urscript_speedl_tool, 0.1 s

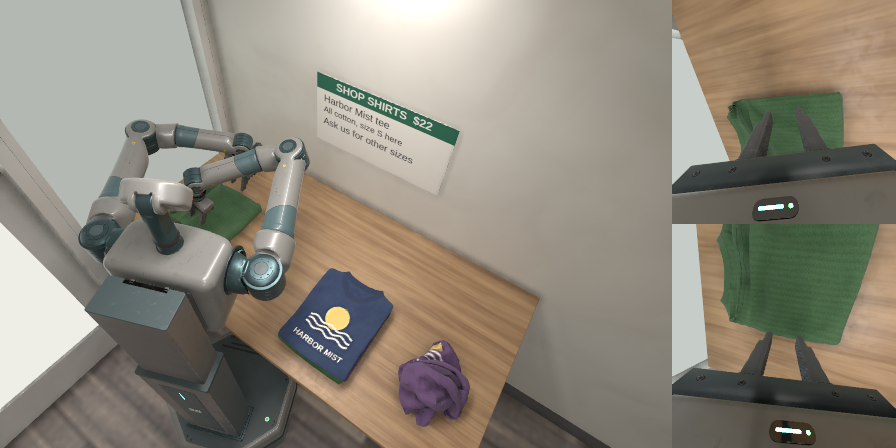R -497 1203 984, -23 96 17, 79 29 -55, 43. L -367 1203 1172, -23 96 16, 78 28 -55, 43. Base. Camera 1319, 3 78 63, 100 -4 0

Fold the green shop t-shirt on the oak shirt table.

speedl(in_tool([0.001, 0.004, -0.005, -0.03, -0.03, 0.01]), a=5) # right
rq_move(169) # right
speedl(in_tool([0.002, 0.009, 0.000, 0.00, 0.00, 0.00]), a=5) # left
rq_move(169) # left
set_base([0.000, 0.000, 0.00])
